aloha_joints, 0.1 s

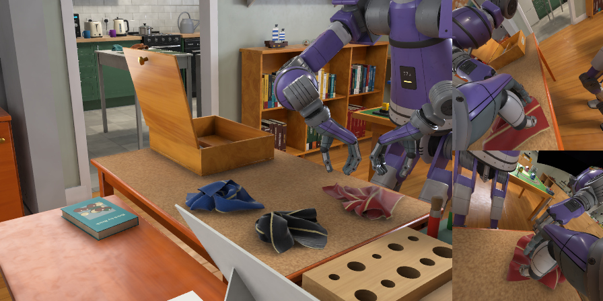R joints 77 6 -65 70 86 -91 -85, 412 76 848, 0 0 -100, -78 63 0, 25, tips 15 27 124, 21 66 126, 4 67 125, -12 68 122. L joints 18 59 -20 130 69 -60 -32, 314 171 848, 0 0 -100, -33 94 0, 31, tips 15 -24 124, 21 -69 126, 4 -70 126, -13 -71 121. Torso joints 455. Base. Camera 1264 825 1239, -53 -79 -30, -83 56 -1
[0.310, 1.034, -0.347, 2.269, 1.210, -1.042, -0.563, 0.32, 0.015, -0.024, 0.124, 0.021, -0.069, 0.126, 0.004, -0.070, 0.126, -0.013, -0.071, 0.121, 1.342, 0.105, -1.140, 1.216, 1.507, -1.586, -1.491, 0.26, 0.015, 0.027, 0.124, 0.021, 0.066, 0.126, 0.004, 0.067, 0.125, -0.012, 0.068, 0.122, 0.455, 0.000, 0.000, 0.000]

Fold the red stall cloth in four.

[0.303, 1.021, -0.362, 2.246, 1.196, -1.027, -0.583, 0.32, 0.015, -0.024, 0.125, 0.021, -0.070, 0.126, 0.004, -0.069, 0.125, -0.013, -0.071, 0.121, 1.332, 0.098, -1.146, 1.191, 1.498, -1.576, -1.516, 0.26, 0.015, 0.026, 0.125, 0.021, 0.066, 0.126, 0.004, 0.067, 0.125, -0.012, 0.068, 0.122, 0.455, 0.000, 0.000, 0.000]
